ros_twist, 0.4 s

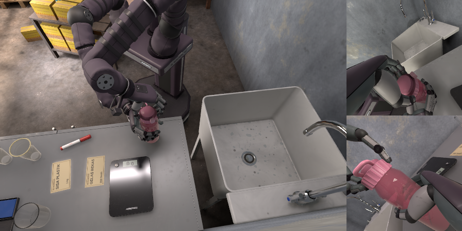R 483 447 105, -33 94 -4, 95 33 0, 25, tips 16 15 138, 22 59 139, 5 51 140, -12 61 135, -27 78 120. L 497 417 207, 0 0 -100, 78 -63 0, 58, tips 15 -6 140, 22 -78 141, 4 -79 141, -13 -72 137, -27 -73 121. Camera 755 717 842, -42 -30 -86, -60 80 2

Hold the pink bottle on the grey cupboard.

right_twist: {linear: {x: 0.000, y: 0.000, z: 0.000}, angular: {x: 0.00, y: 0.00, z: 0.00}}
right_gripper: {position: 0.011}
right_thumb: {thumb_x: 0.000, thumb_y: 0.000, thumb_z: 0.000}
right_index: {index_x: 0.000, index_y: 0.000, index_z: 0.000}
right_middle: {middle_x: 0.000, middle_y: 0.000, middle_z: 0.000}
right_ring: {ring_x: 0.000, ring_y: 0.000, ring_z: 0.000}
right_little: {little_x: 0.000, little_y: 0.000, little_z: 0.000}
left_twist: {linear: {x: 0.000, y: -0.001, z: -0.004}, angular: {x: 0.02, y: 0.00, z: -0.91}}
left_gripper: {position: 0.043}
left_thumb: {thumb_x: 0.000, thumb_y: 0.000, thumb_z: 0.000}
left_index: {index_x: 0.000, index_y: 0.000, index_z: 0.000}
left_middle: {middle_x: 0.000, middle_y: 0.000, middle_z: 0.000}
left_ring: {ring_x: 0.000, ring_y: 0.000, ring_z: 0.000}
left_little: {little_x: 0.000, little_y: 0.000, little_z: 0.000}
